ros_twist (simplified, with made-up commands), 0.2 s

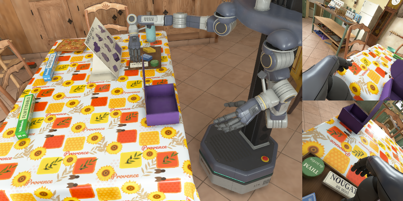R 544 -452 833, 0 0 -100, 27 96 0, 70, tips 15 4 124, 21 89 126, 4 89 125, -13 90 121, -28 91 109. L 393 321 930, 57 -65 -50, -75 -66 0, 96, tips 15 12 123, 21 -106 124, 4 -106 125, -12 -107 122, -28 -105 102. Base. Camera 826 941 1593, -18 -76 -62, -95 30 -8

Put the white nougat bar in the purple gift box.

right_twist: {linear: {x: -0.001, y: 0.002, z: -0.098}, angular: {x: 0.00, y: 0.00, z: 0.00}}
right_gripper: {position: 0.059}
right_thumb: {thumb_x: 0.000, thumb_y: 0.020, thumb_z: 0.000}
right_index: {index_x: 0.000, index_y: -0.010, index_z: 0.000}
right_middle: {middle_x: 0.001, middle_y: -0.017, middle_z: 0.000}
right_ring: {ring_x: 0.000, ring_y: -0.012, ring_z: 0.000}
right_little: {little_x: 0.000, little_y: -0.018, little_z: 0.001}
left_twist: {linear: {x: 0.000, y: 0.000, z: 0.000}, angular: {x: 0.00, y: 0.00, z: 0.00}}
left_gripper: {position: 0.096}
left_thumb: {thumb_x: 0.000, thumb_y: 0.000, thumb_z: 0.000}
left_index: {index_x: 0.000, index_y: 0.000, index_z: 0.000}
left_middle: {middle_x: 0.000, middle_y: 0.000, middle_z: 0.000}
left_ring: {ring_x: 0.000, ring_y: 0.000, ring_z: 0.000}
left_little: {little_x: 0.000, little_y: 0.000, little_z: 0.000}
cmd_vel: {linear: {x: 0.000, y: 0.000}, angular: {z: 0.00}}
